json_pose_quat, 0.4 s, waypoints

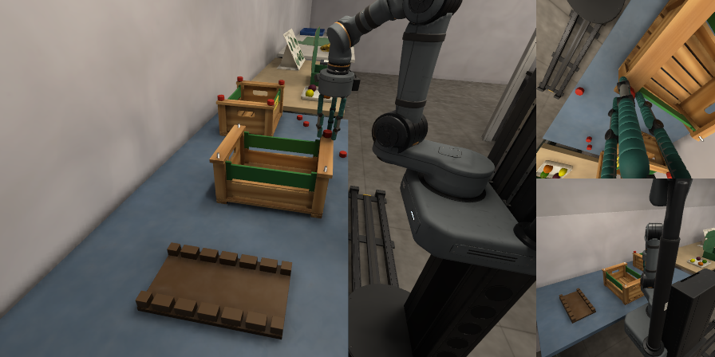R 385 -211 959, 0 -3 -100, 14 99 -3, 40. Base. Camera 397 684 1361, 17 -81 -56, -97 -22 3
{"arm": {"position": [0.385, -0.211, 0.959], "rotation": [0.001, -0.070, -0.997, 0.014], "gripper": 0.040}, "base": [0.000, 0.000, 0.000]}

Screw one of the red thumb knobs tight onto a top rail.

{"arm": {"rotation": [-0.003, 0.357, -0.934, 0.017]}, "base": [0.000, -0.001, 0.000]}
